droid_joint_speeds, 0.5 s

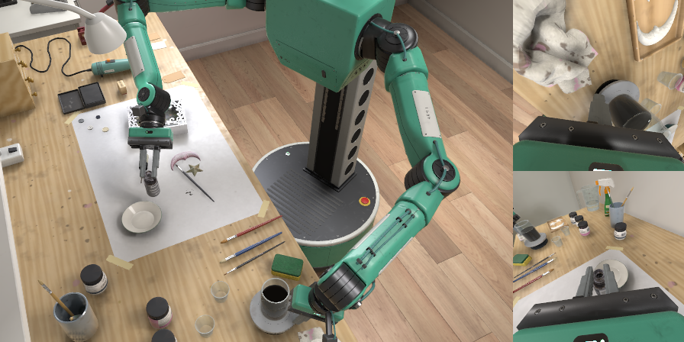R joints 93 38 -107 100 -144 23 -119, 728 -61 936, 67 57 -48, 65 -76 0, 19. L joints 69 47 -61 53 90 -83 -146, 745 464 846, 14 -33 -93, 51 -78 36, 0. Torso joints 569. Camera 1183 724 1915, -50 -44 -75, -66 75 0

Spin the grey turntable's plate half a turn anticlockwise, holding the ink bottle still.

[0.00, 0.00, 0.00, 0.00, 0.00, 0.00, 0.00, 0.84, -0.12, 0.30, -0.09, 0.73, -0.26, 0.36, 0.45, 1.00, -0.001]
